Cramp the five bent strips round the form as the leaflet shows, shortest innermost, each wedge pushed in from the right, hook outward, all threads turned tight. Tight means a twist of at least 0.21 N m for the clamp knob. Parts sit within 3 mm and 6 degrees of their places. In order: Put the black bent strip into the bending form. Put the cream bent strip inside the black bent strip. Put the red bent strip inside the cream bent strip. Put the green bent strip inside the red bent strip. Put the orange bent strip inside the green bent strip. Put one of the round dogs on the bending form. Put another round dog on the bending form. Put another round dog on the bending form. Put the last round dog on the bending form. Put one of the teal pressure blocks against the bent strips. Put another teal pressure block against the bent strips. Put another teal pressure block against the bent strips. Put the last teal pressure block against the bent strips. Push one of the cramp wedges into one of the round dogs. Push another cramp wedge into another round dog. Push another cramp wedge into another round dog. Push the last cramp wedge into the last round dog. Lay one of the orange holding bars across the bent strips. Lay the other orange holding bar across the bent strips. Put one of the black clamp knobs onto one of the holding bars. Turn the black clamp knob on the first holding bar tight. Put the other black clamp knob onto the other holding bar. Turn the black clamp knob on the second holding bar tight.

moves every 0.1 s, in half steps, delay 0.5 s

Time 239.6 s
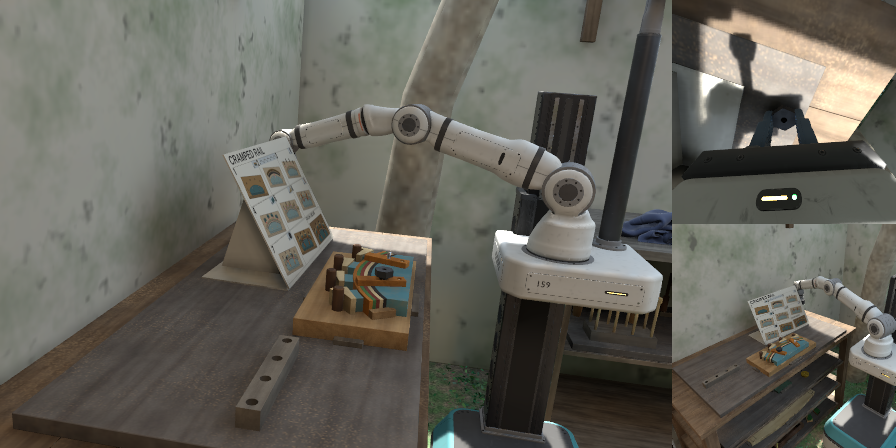C514 R465608654500600500479500598030e549527620

R626454466500434497500
R623456450500422497500
R610462430499416498500
R597464410499414498500
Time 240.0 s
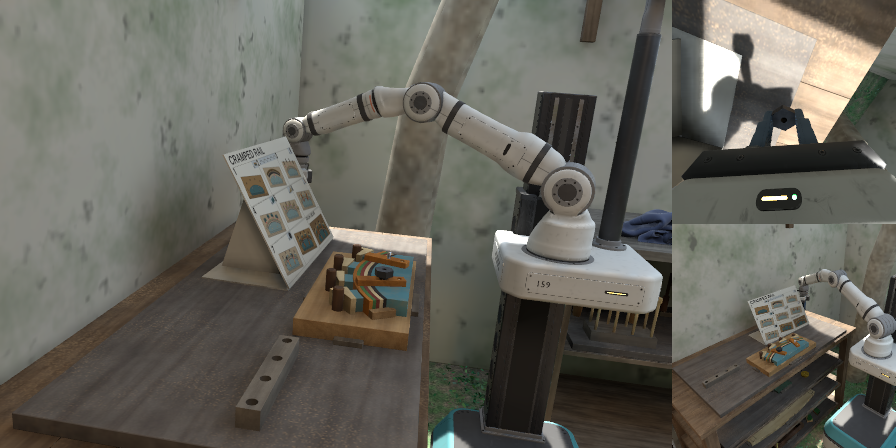C514 R476599658499600500473500596030e555513621

R582470394500414497500
R572474384500414497500
R563478378499414498500
R555480374499414498500
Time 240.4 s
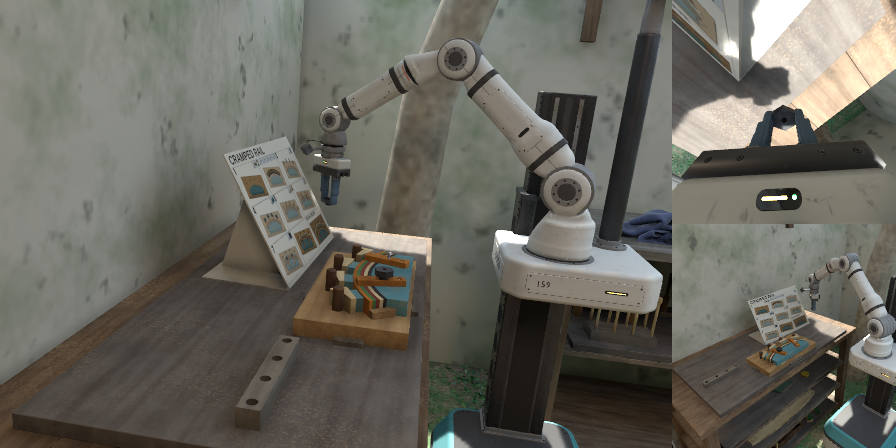C514 R501589650499600500431499572030e573487616

R545482372499414498500
R537486368499414498500
R527488365499414498500
R518490363499414498500
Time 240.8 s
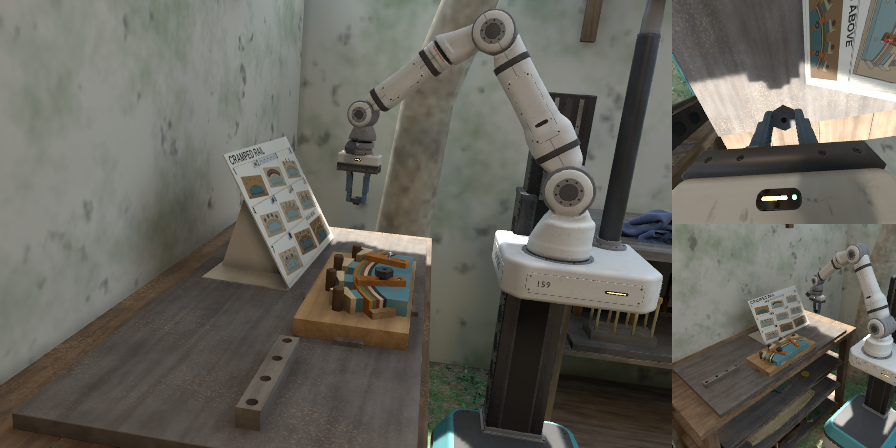C514 R518583628500600501402500518030e588470603

R509494361497414500500
R504496361497414500500
R501496360499416498500
R500496359499424498500
